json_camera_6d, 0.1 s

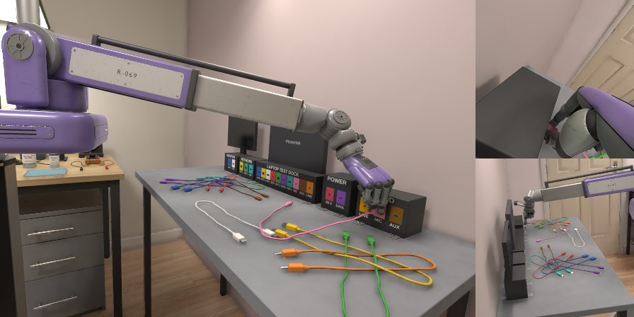R 335 121 615, 11 96 25, 46 18 -87, 0, tips 15 39 122, 16 60 122, 7 33 70, -8 29 64, -17 31 56. Base. Camera 248, 5 -99 -14
{"arm": {"position": [0.335, 0.121, 0.615], "rotation": [0.882, -0.212, 0.422, 0.459, 0.178, -0.870], "gripper": 0.000, "thumb": [0.015, 0.039, 0.122], "index": [0.016, 0.060, 0.122], "middle": [0.007, 0.033, 0.070], "ring": [-0.008, 0.029, 0.064], "little": [-0.017, 0.031, 0.056]}, "base": [0.000, 0.000, 0.000]}

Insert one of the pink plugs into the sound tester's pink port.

{"arm": {"position": [0.334, 0.122, 0.615], "rotation": [0.882, -0.211, 0.420, 0.458, 0.180, -0.871], "gripper": 0.000, "thumb": [0.022, 0.054, 0.116], "index": [0.018, 0.047, 0.118], "middle": [0.007, 0.033, 0.070], "ring": [-0.009, 0.029, 0.063], "little": [-0.016, 0.031, 0.057]}, "base": [0.000, 0.000, 0.000]}
